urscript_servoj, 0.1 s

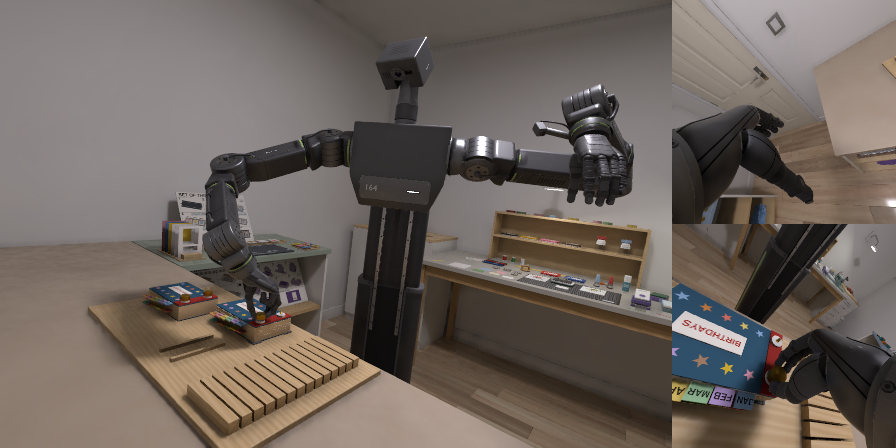R joints 58 53 -91 88 109 -73 -112, 384 -242 79, -1 -1 -100, -72 70 0, 18, tips 13 24 104, 20 55 105, 5 55 104, -8 36 47, -18 35 43. L joints -48 82 72 133 80 -80 36, 396 360 419, 0 0 -100, -100 0 0, 81, tips 13 10 103, 18 -89 104, 3 -90 105, -11 -90 102, -24 -88 86. Torso joints 845. Base. Camera 1102 124 400, -95 -27 -12, -29 95 10
servoj([1.0158, 0.9328, -1.5869, 1.5283, 1.9070, -1.2770, -1.9489]) # right
rq_move(198) # right
set_thumb([0.013, 0.024, 0.104]) # right
set_index([0.020, 0.055, 0.105]) # right
set_middle([0.005, 0.055, 0.104]) # right
set_ring([-0.008, 0.036, 0.047]) # right
set_little([-0.018, 0.035, 0.043]) # right
servoj([-0.8445, 1.4368, 1.2532, 2.3173, 1.4004, -1.4043, 0.6288]) # left
rq_move(0) # left
set_thumb([0.013, 0.010, 0.103]) # left
set_index([0.018, -0.089, 0.104]) # left
set_middle([0.003, -0.090, 0.105]) # left
set_ring([-0.011, -0.090, 0.102]) # left
set_little([-0.024, -0.088, 0.086]) # left
set_torso([0.845])
set_base([0.000, 0.000, 0.0000])

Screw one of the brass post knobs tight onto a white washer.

servoj([0.9478, 1.0549, -1.5472, 1.6306, 1.9476, -1.0206, -1.6808]) # right
rq_move(245) # right
set_thumb([0.015, 0.038, 0.100]) # right
set_index([0.019, 0.048, 0.103]) # right
set_middle([0.005, 0.049, 0.102]) # right
set_ring([-0.009, 0.036, 0.046]) # right
set_little([-0.018, 0.034, 0.044]) # right
servoj([-0.8435, 1.4361, 1.2544, 2.3183, 1.4013, -1.4058, 0.6288]) # left
set_base([0.000, 0.000, 0.0002])
